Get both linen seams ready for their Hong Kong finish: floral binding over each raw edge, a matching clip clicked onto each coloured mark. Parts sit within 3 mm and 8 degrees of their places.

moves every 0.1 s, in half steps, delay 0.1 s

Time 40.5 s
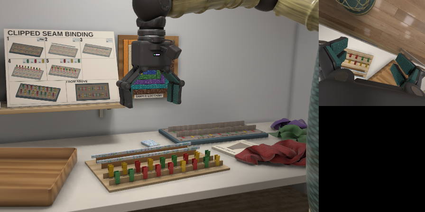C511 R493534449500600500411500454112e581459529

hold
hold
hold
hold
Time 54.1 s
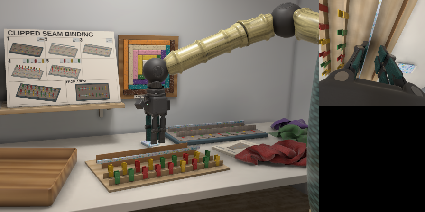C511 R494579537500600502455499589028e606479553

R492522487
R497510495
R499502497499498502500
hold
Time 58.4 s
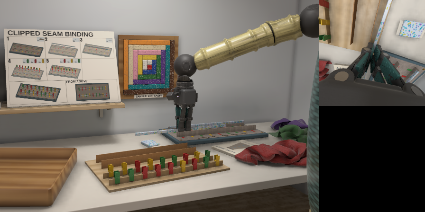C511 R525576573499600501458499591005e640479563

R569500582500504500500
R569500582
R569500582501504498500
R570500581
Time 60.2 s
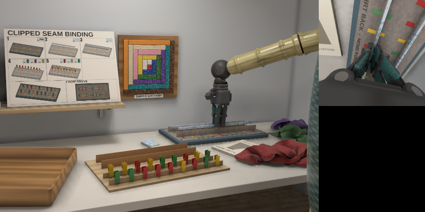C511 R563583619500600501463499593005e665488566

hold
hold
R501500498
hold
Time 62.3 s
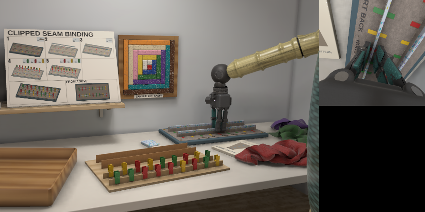C511 R564588618500600501463499593028e664490566

hold
R500488500
R499474497
R495458484
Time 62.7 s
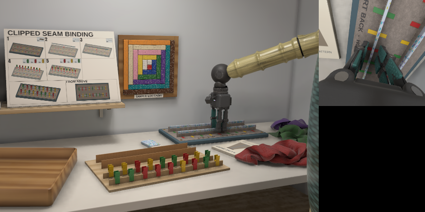C511 R564586618500600501463499593028e665488566

R490448467
R484452440501500498500
R478468415501498496500
R472484400502496494500
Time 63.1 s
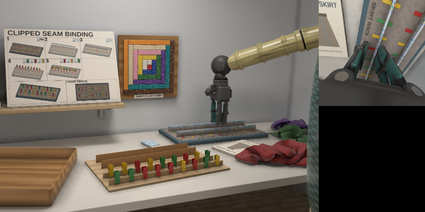C511 R562578611500600501463499593028e667483565

R472494396503496492500
R474500396503496492500
R474502396503496492500
R474502396503496491500
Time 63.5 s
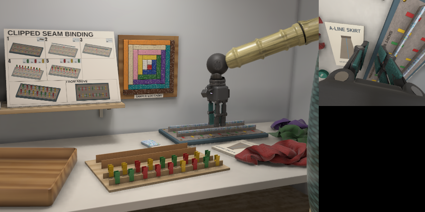C511 R555576587505600505460498592028e662474563

R473502398501496490500
R471502397501496492500e455486495
R472502396502496494500
R474504396502496494500
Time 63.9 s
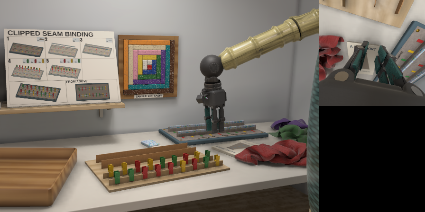C511 R550576567510599507457498590028e654471562

R473504398502496494500
R475510405500498494500
R479518419
R486524447
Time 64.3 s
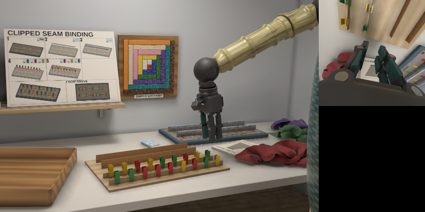C511 R545578545514599509455498589028e642468560

R492524472500498500500
R497516491
hold
hold
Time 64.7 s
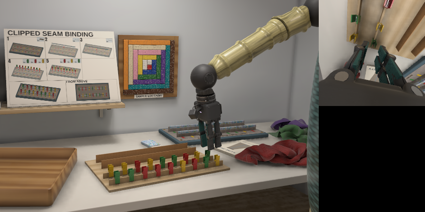C511 R543582538515598509454499589028e636469560

hold
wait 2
R502500501
hold
hold
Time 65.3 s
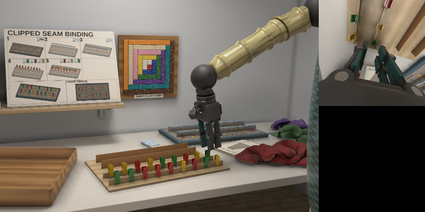C511 R543583538515598509454499589028e636469560

hold
R500508500500502500500
R500518500
R500528500
R500532500
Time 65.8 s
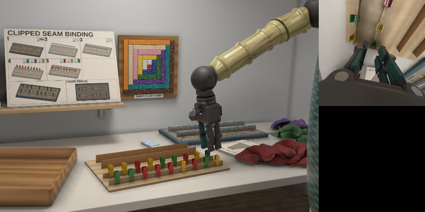C511 R543584538515598509455499589028e636470560

R501532498
R499530497
R499522497
R500512500
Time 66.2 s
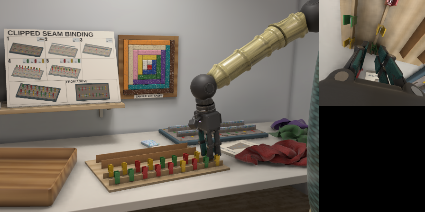C511 R543591538515598509455499589028e634474561

hold
hold
R501500498498500499472
hold
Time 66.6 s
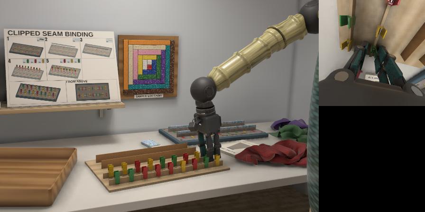C511 R543593538515598509455499589028e633475561

R500500500
hold
R500498500
R500490500
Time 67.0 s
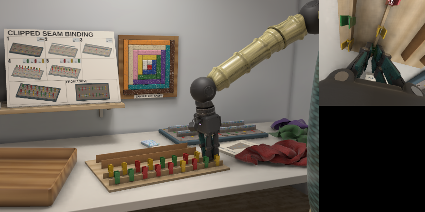C511 R543593538515599508455500589011e634475561

R500476500
R500460500
R497448503
R490442524e518476496
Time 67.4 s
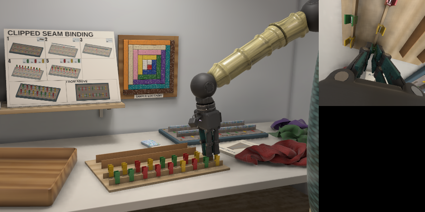C511 R543588538515599508455499589011e635472560

R483442549e516484497
R476458576500502500500e506498500
R472476596
R469490604500504500500
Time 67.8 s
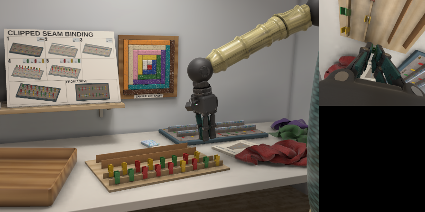C511 R540577548515599508456500590011e638469560

R467496605
R467498605502504501500
R467500605504504501500
R467498605
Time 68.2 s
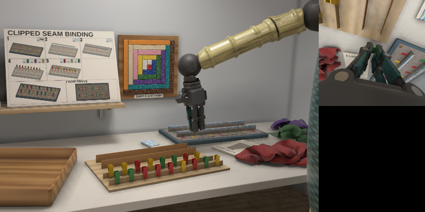C511 R532575573516599506459501591011e634475561

R467498605504504499500
R467500605
R467500605502504501500
R467500605
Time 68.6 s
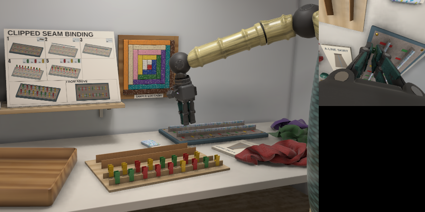C511 R526574593516598507461500592011e627479561

R467500603504502501500
R467504597504502501500
R471508585
R480516561
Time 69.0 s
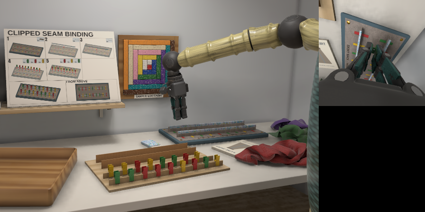C511 R519575618516599506463500593011e611492558

R489520534
R496514513
hold
hold
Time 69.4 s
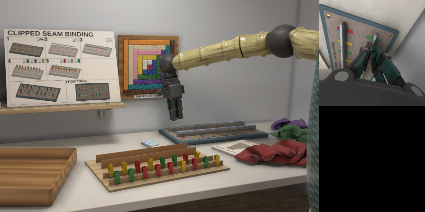C511 R517578624516599507463499593011e607496557

hold
hold
R499500497
hold
hold
